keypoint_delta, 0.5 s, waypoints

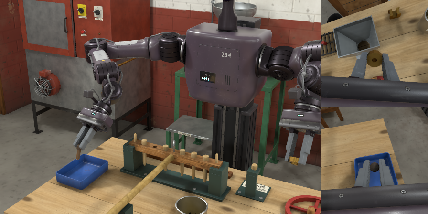R -261 653 1251, -46 62 -64, -82 0 58, 16. L 339 534 949, -27 82 -50, -66 22 71, 27. Base. Camera 1631, 0 38 92, 100 0 0

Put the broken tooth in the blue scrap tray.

R500556500489498508514498489 L500500500517494481482506519
